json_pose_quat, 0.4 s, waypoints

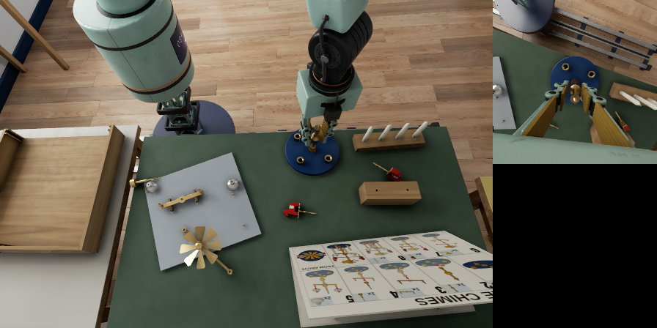R 586 -395 896, 0 0 -100, 98 20 0, 35. Camera 466 -801 1602, -10 41 -91, 99 3 -10
{"arm": {"position": [0.586, -0.395, 0.896], "rotation": [0.002, 0.634, 0.773, -0.001], "gripper": 0.035}}

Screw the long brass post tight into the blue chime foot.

{"arm": {"rotation": [0.002, 0.431, 0.902, 0.000]}}
